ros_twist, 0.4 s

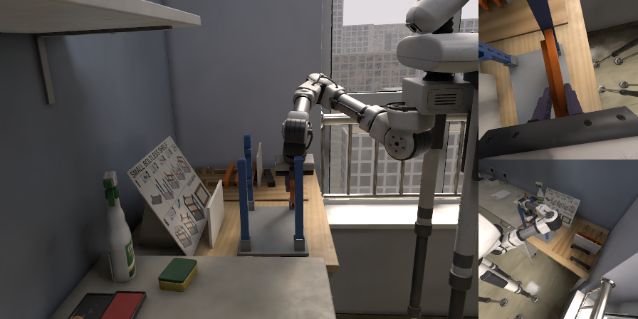R 579 26 137, 3 -42 -91, -100 -4 -1, 24. Base. Camera 596 1189 579, 12 -95 -28, -99 -11 -5

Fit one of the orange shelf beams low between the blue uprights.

twist: {linear: {x: 0.000, y: -0.002, z: -0.004}, angular: {x: 0.00, y: 0.00, z: 0.00}}
gripper: {position: 0.039}
cmd_vel: {linear: {x: 0.000, y: 0.000}, angular: {z: 0.000}}
